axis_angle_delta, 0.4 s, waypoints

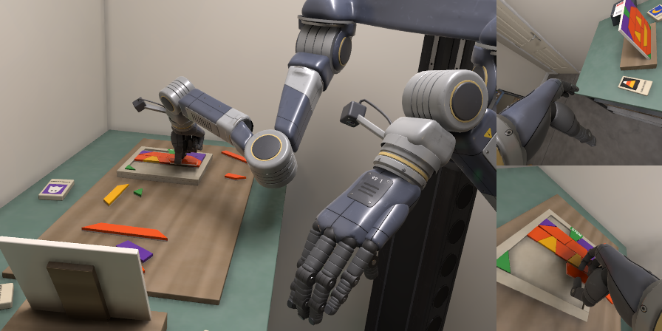R 267 -498 45, 0 0 -100, -69 -72 0, 8, tips 18 31 107, 18 61 108, 6 46 63, -10 42 56, -22 42 51. L 517 278 198, 0 0 -100, -100 0 0, 96, tips 15 12 123, 21 -106 124, 4 -106 125, -13 -107 122, -28 -104 102. Base. Camera 911 596 517, -58 -73 -35, -80 60 7

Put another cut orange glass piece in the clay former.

right position: -0.4 -0.5 -0.4; rotation: 0.00 -1.00 -0.03 0.8; gripper: 0.0; thumb: 0.0 0.4 -0.3; index: 0.1 -0.6 -0.3; middle: 0.0 -0.1 0.1; ring: 0.0 0.0 0.0; little: 0.1 -0.1 0.1
left position: 0.0 0.0 0.0; rotation: 0.21 -0.98 0.04 0.1
base: 0.0 0.0 0.0
